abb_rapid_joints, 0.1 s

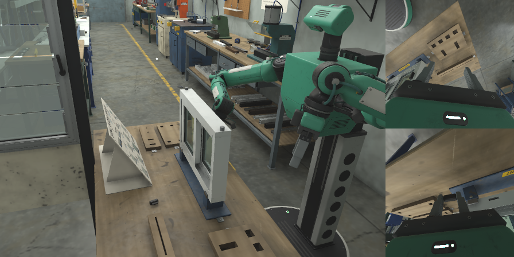R joints 60 51 -82 128 37 -89 90, 511 -220 873, 46 -11 -88, 24 97 0, 33. L joints 126 79 -101 109 97 -98 -11, 509 471 1186, 24 0 -97, 64 76 16, 76. Torso joints 644. Base. Camera 964 1009 1577, -28 -85 -44, -95 30 2
T_ROB_R: MoveAbsJ [59.5,51.2,-81.6,127.7,37.2,-88.8,89.5], vmax, fine, tool0;
T_ROB_R: g_MoveTo 32.8;
T_ROB_L: MoveAbsJ [125.9,78.7,-101.5,108.9,97.3,-97.9,-10.6], vmax, fine, tool0;
T_ROB_L: g_MoveTo 75.9;
Set_torso [643.9];
Set_base [0.0,0.0,0.0];

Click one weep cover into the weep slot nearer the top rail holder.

T_ROB_R: MoveAbsJ [60.9,44.0,-82.6,125.4,37.3,-89.5,86.4], vmax, fine, tool0;
T_ROB_R: g_MoveTo 23.8;
T_ROB_L: MoveAbsJ [125.8,78.7,-101.5,108.9,97.3,-97.8,-10.6], vmax, fine, tool0;
Set_base [-0.1,0.0,0.0];
